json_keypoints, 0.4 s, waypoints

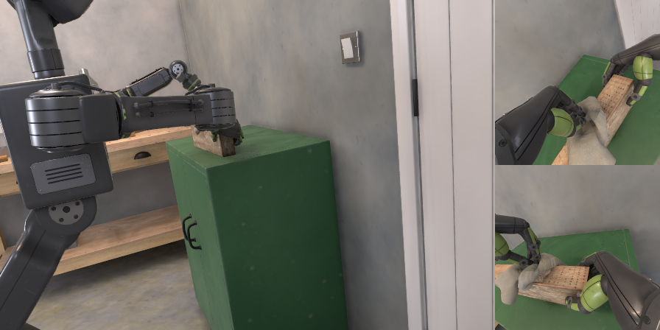R 482 344 963, -2 80 -60, 100 3 0, 44, tips 15 14 124, 21 72 126, 4 73 126, -13 74 121, -27 75 109. L 490 445 1016, 1 -1 -100, -94 34 -1, 0, tips 16 -40 124, 22 -52 126, 4 -49 124, -12 -47 122, -28 -89 109. Camera 111 -957 1172, 31 92 -23, 93 -35 -14
{"right": {"points": [484.2, 248.6, 1035.3, 449.6, 343.3, 962.7, 513.5, 345.2, 962.9], "thumb": [14.9, 13.9, 124.2], "index": [20.5, 72.4, 125.7], "middle": [3.8, 73.2, 125.6], "ring": [-12.7, 74.0, 121.5], "little": [-27.3, 74.5, 108.8]}, "left": {"points": [489.2, 446.1, 1135.7, 480.7, 448.8, 1015.6, 499.5, 442.0, 1015.8], "thumb": [16.4, -40.2, 123.9], "index": [22.3, -52.0, 126.1], "middle": [4.3, -48.5, 124.1], "ring": [-12.1, -46.9, 122.0], "little": [-27.6, -88.6, 109.4]}}

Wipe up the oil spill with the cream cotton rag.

{"right": {"points": [485.1, 248.0, 1035.1, 459.6, 343.1, 962.4, 508.2, 343.9, 962.5], "thumb": [21.0, 36.8, 120.2], "index": [19.9, 62.6, 123.7], "middle": [3.9, 66.7, 123.6], "ring": [-12.6, 71.5, 120.9], "little": [-26.8, 74.3, 109.5]}, "left": {"points": [486.3, 400.5, 1135.3, 478.4, 403.6, 1015.2, 497.3, 397.1, 1015.4], "thumb": [20.1, -74.2, 104.7], "index": [18.4, -29.7, 115.2], "middle": [4.9, -40.2, 119.5], "little": [-27.4, -88.8, 109.7]}}
